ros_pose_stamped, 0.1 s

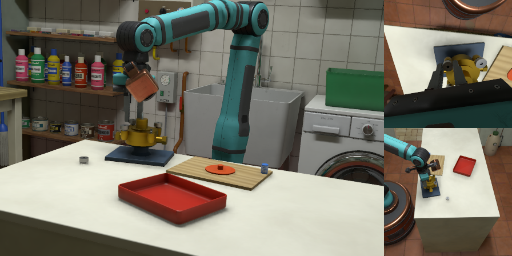R 509 -58 103, 0 0 -100, -52 86 0, 23. Camera 1495 763 351, -83 -52 -21, -54 84 6
pose: {position: {x: 0.5088, y: -0.0585, z: 0.1035}, orientation: {x: -0.268, y: 0.964, z: 0.000, w: 0.001}}
gripper: {position: 0.0226}

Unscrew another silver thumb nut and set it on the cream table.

pose: {position: {x: 0.5088, y: -0.0579, z: 0.1034}, orientation: {x: -0.530, y: 0.848, z: 0.001, w: 0.001}}
gripper: {position: 0.0003}
